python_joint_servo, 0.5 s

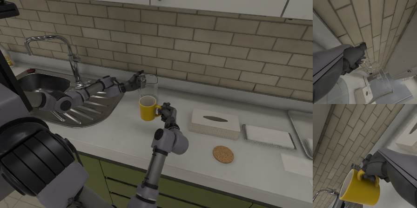R joints 4 27 118 79 -44 55, 535 -184 203, 15 99 1, 98 -14 -12, 0, tips 33 82 80, 20 28 89, 5 26 82, -12 41 58, -27 36 55. L joints 44 0 44 112 -50 -6, 721 23 168, 7 -95 32, -100 -8 -2, 0, tips 54 -100 78, 22 -51 76, 5 -51 65, -12 -47 61, -28 -44 61. Torso joints 478. Base. Camera -3 -522 749, 65 41 -64, 56 -83 3
right.servo_j([0.069, 0.467, 2.054, 1.375, -0.766, 0.955])
right.gripper.move(0.000)
right.move_thumb(0.033, 0.082, 0.080)
right.move_index(0.020, 0.028, 0.089)
right.move_middle(0.005, 0.026, 0.082)
right.move_ring(-0.012, 0.041, 0.058)
right.move_little(-0.027, 0.036, 0.055)
left.servo_j([0.764, -0.007, 0.761, 1.959, -0.869, -0.112])
left.gripper.move(0.000)
left.move_thumb(0.054, -0.100, 0.078)
left.move_index(0.022, -0.051, 0.076)
left.move_middle(0.005, -0.051, 0.065)
left.move_ring(-0.012, -0.047, 0.061)
left.move_little(-0.028, -0.044, 0.061)
torso.move(0.478)
base.move(0.000, 0.000, 0.000)

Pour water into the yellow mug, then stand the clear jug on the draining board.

right.servo_j([0.070, 0.465, 2.054, 1.374, -0.767, 0.958])
right.move_thumb(0.031, 0.075, 0.088)
right.move_index(0.020, 0.028, 0.084)
right.move_middle(0.005, 0.025, 0.075)
right.move_ring(-0.012, 0.039, 0.062)
left.servo_j([0.767, -0.005, 0.753, 1.968, -0.873, -0.118])
left.move_thumb(0.054, -0.099, 0.078)
left.move_index(0.022, -0.050, 0.072)
left.move_middle(0.005, -0.051, 0.062)
left.move_ring(-0.012, -0.048, 0.058)
left.move_little(-0.028, -0.045, 0.060)
